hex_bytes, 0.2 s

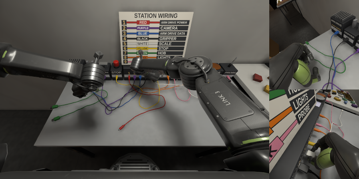R 122 535 532, 2 93 36, 100 0 -4, 5, tips 18 33 124, 18 60 125, 7 45 63, -10 43 56, -22 42 51. L -219 417 326, 5 95 30, 99 -2 -13, 11, tips 18 -28 106, 18 -66 107, 6 -43 74, -10 -41 66, -22 -39 60. Base. Head 0 51. Camera 1415, 0 78 62, 100 0 0

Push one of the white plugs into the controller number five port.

7BF7FF7E7800800800FFF8008008008008008008008008008008008008008008008077FF806800800800E1F800800800800800800800800800800800800800800800800800800800800
